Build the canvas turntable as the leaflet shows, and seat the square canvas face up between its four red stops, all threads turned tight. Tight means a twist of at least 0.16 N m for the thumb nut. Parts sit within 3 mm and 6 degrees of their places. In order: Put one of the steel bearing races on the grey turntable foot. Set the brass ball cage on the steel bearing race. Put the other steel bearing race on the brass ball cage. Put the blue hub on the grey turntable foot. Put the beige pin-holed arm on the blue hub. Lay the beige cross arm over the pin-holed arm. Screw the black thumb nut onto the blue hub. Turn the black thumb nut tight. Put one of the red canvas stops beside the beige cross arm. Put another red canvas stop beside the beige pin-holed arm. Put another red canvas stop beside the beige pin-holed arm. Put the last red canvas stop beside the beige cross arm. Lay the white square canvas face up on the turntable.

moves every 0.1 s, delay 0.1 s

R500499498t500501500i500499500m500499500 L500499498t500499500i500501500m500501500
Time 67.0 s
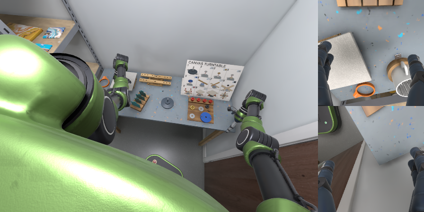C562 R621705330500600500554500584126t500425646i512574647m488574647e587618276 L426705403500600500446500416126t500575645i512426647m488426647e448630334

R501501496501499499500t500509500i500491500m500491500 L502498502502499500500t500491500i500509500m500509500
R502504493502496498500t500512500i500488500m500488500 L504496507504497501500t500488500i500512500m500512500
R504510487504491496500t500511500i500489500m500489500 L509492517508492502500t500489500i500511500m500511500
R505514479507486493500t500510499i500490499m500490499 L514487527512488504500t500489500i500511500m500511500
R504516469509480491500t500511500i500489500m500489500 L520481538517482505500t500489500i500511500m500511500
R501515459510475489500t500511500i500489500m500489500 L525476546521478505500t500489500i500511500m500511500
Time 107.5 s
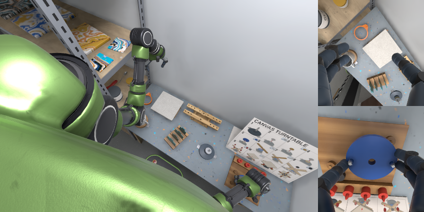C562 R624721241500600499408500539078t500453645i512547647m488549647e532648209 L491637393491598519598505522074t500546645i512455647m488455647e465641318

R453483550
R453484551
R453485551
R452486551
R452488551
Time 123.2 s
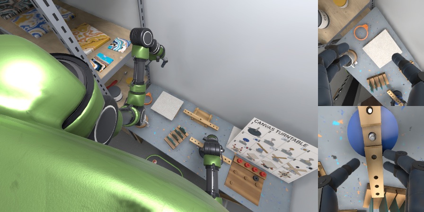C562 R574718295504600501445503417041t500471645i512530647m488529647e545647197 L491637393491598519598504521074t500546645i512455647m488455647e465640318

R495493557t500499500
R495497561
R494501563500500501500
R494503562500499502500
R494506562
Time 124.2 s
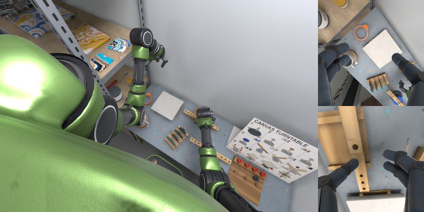C562 R571719343501600499445500416042t500470645i512529647m488529647e552646245 L491637393491598519598504521074t500546645i512455647m488455647e465641317

R499503514
R500500505
R500499499501500501500
hold
hold
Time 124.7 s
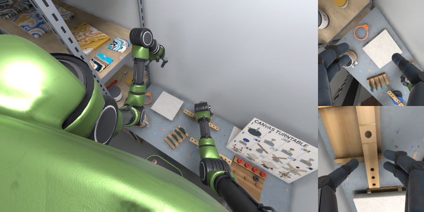C562 R570721351501600499445500416042t500470645i512529647m488529647e552643253 L491637393491598519598504521074t500546645i512455647m488455647e465641317

R501500499
R501502499
R501504500
R500509500
R500515500501499500500
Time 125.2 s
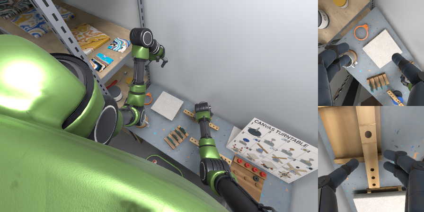C562 R570722351500600500445500416042t500470645i512529647m488529647e552643253 L491637393491598519598504521074t500546645i512455647m488455647e465641317

R500519500
R501519499
R501516499
R501511498
R500506499
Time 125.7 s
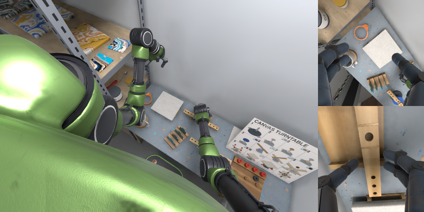C562 R570729352500600500446500416042t500470645i512529647m488529647e553641256 L491637393491598519598504521074t500546645i512455647m488455647e465641317

hold
hold
hold
Rt500503500i500495500m500496500
Rt500504500m500495500
Rt500504500i500495500m500499500
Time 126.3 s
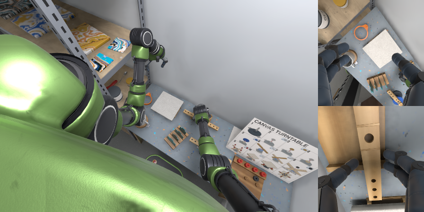C562 R570731352500600500446500416041t500470645i512528647m488529647e553641257 L491637393491598519598504521074t500546645i512455647m488455647e465641317

Rt500504501i500495500m500501500
Rt500504501i500495500
Rt500504500i500495500
Rt500506500i500495500
Rt500505498i500497499m500496499
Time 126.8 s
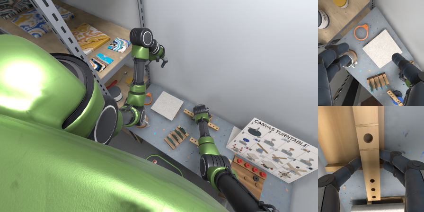C562 R570731352500600500446500416031t500476646i512521647m488528647e553641257 L491637393491598519598504521074t500546645i512455647m488455647e465641317

R500497498t500512496i500490497m500490498
R500494498t500519492i500484494m500484496
R501490497500501500500t500519492i500481493m500485496
R501485495500503500500t500519492i500479492m500486496
R503479488500509500500
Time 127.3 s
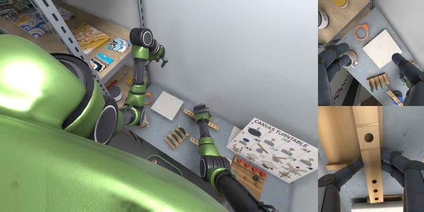C562 R570729351500600500446500416025t500481644i512522647m488522646e553641256 L491637393491598519598504521074t500546645i512455647m488455647e465641317

R506474480500515500500
R510471468500524500500
R513471459500531500500
R515472452500537500500
R516474449499540500500
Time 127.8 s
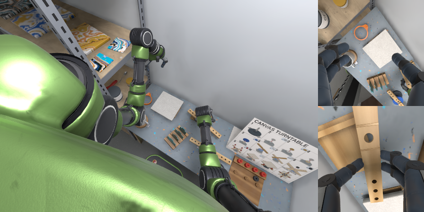C562 R573718341500600501423500436024t500481644i512521647m488522646e552646246 L491637393491598518598504521074t500546645i512455647m488455647e465641317

R516478448499541500500
R516482447499542500500
R517488447499542500500
R517492446499542500500
R517497446499542500500
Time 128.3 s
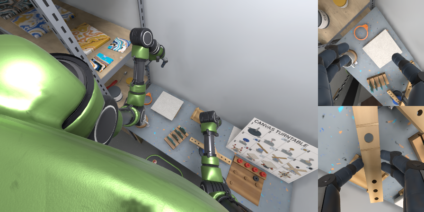C562 R580710319500600501400500491024t500481644i512521647m488522646e551649232 L491637393491598519598504521074t500546645i512455647m488455647e465641317

R516500448499541499500
R515503452499538499500
R513504458498533500500
R510504468499525500500
R507503478499517500500
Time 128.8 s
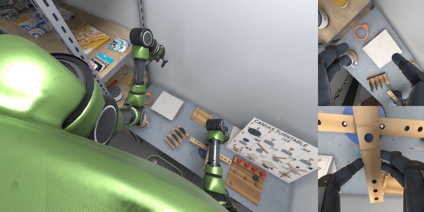C562 R586711299500600501410500544024t500481644i512521647m488522646e550650223 L491637393491598519598504521074t500546645i512455647m488455647e465641317

R503502488499509500500t500518493i500478491
hold
hold
R500499499
hold
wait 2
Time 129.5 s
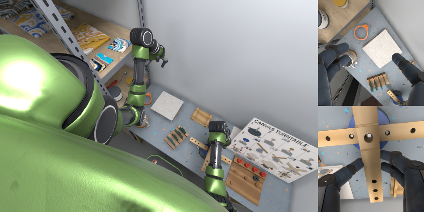C562 R588711295500600500416500554024t500480644i512521647m488522646e550650221 L491637393491598519598504521074t500546645i512455647m488455647e465641317

R501500499499501501500
R501501499499502502500
R502502499499502503500
R502504499499502502500
R501505499
R500506499
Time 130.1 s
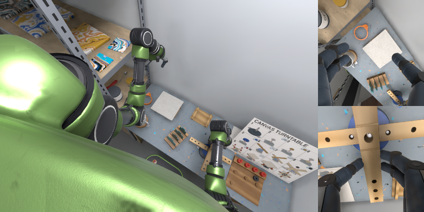C562 R588712295498600498417499556024t500480644i512521647m488522646e551650223 L491637393491598519598504521074t500546645i512455647m488455647e465641317

R500506499
R500506499
R500506499
R500507499
R500507499
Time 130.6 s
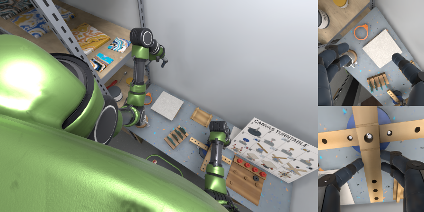C562 R588715295498600498417499556024t500480644i512521647m488522646e551650224 L491637393491598519598504521074t500546645i512455647m488455647e465641317

R500507499t500517494
R500506498
R499506498
R499506499
R500507499
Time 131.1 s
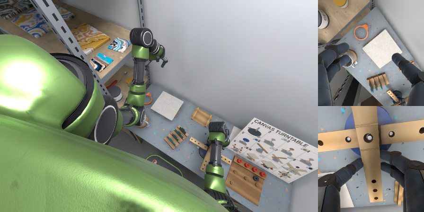C562 R588718295498600498417499556024t500480645i512521647m488522646e551650224 L491637393491598519598504521074t500546645i512455647m488455647e465641317

R500506499
R500506498
R500505499
hold
hold
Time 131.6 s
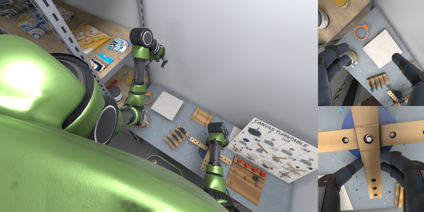C562 R588721295498600498417499556024t500480645i512521646m488522646e551650224 L491637393491598519598504521074t500546645i512455647m488455647e465641317

hold
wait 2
Rt500509497i500489496m500494498
Rt500499500i500499500m500499500
Rt500498500i500501500m500501500
Rt500498500i500502500m500503500
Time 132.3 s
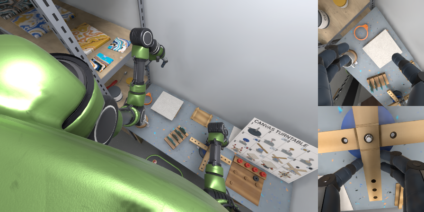C562 R588721295498600498417499556026t500479645i512521647m488522646e551650224 L491637393491598519598504521074t500546645i512455647m488455647e465641317

R501495498t500497500i500504500m500504500
R502490497t500494500i500506500m500506500
R508484492501499500500m500504500
R517481486
R529484476501497501500m500501501
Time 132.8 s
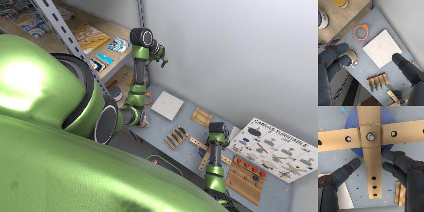C562 R589719295498600498417499556038t500472645i512527647m488527646e551650223 L491637393491598519598504521074t500546645i512455647m488455647e465641317

R540488469501497501500
R547493463501496501500
R551496460501496500500t500499500
R552498459501495500500
R553500459501495499500
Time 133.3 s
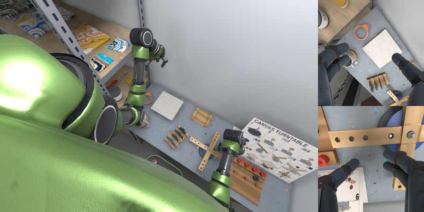C562 R605714283496600500415496552041t500471645i512529647m488528647e549650217 L491637393491598519598504521074t500546645i512455647m488455647e465641317

R552502459501495499500
R552504458501495499500
R552506458501495500500
R552507459501496500500
R553508459501496500500
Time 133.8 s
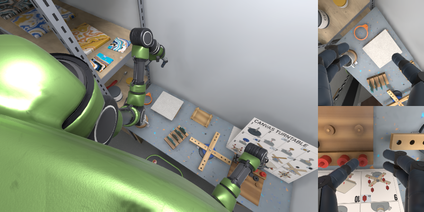C562 R627715265495600502411495546041t500470645i512529647m488528647e548650217 L491637393491598519598504521074t500546645i512455647m488455647e465641317

R552509460501496499500
R550510461501495499500
R545510464500496499500
R536508471500497500500
R525506480500498500500
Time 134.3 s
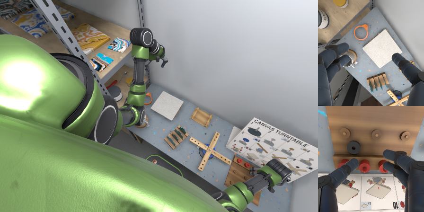C562 R648719249494600503409493540041t500470645i512529647m488528647e556649221 L491637393491598519598504521074t500546645i512455647m488455647e465641317

R514503489
R506501495
hold
hold
hold
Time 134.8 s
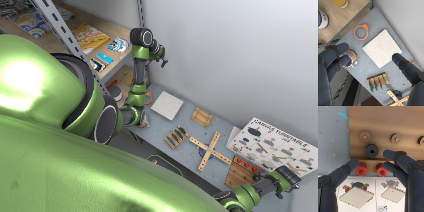C562 R655721244494600503408493538041t500470645i512529647m488528647e561649222 L491637393491598519598505521074t500546645i512455647m488455647e465641317

hold
hold
R499504500
R499509501
R498517501
R498523502
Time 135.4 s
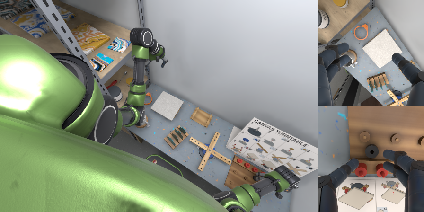C562 R655722244494600503408493538041t500470645i512529647m488528647e561649222 L491637393491598519598505521074t500546645i512455647m488455647e465641317

R498525501
R498523501500500499500
R499518500
R498512499
hold
